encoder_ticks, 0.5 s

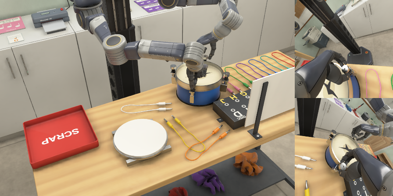R joints -1 85 -77 36 113 -98 -95, 521 40 135, 0 0 -100, -70 71 0, 20, tips 15 30 124, 24 64 125, 6 65 126, -10 43 56, -22 41 51. L joints 54 86 -88 90 121 -106 -110, 366 231 135, 0 0 -100, 88 48 0, 30, tips 15 -24 124, 24 -69 126, 6 -70 126, -10 -40 66, -21 -39 59. Torso joints 593. Base. Camera 1361 -613 866, -71 37 -60, 50 86 -6
2035,3010,1177,2457,3333,935,971,20,15,30,124,24,64,125,6,65,126,-10,43,56,-22,41,51,2665,3028,1044,3075,3423,839,802,30,15,-24,124,24,-69,126,6,-70,126,-10,-40,66,-21,-39,59,593,0,0,2048

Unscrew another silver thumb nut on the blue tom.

2133,2990,1175,2626,3312,1076,1198,27,15,26,124,24,69,125,6,69,126,-11,43,56,-21,41,51,2741,2994,1078,3114,3417,905,958,5,16,-37,122,23,-61,124,6,-61,123,-10,-40,64,-21,-39,58,592,0,0,2048
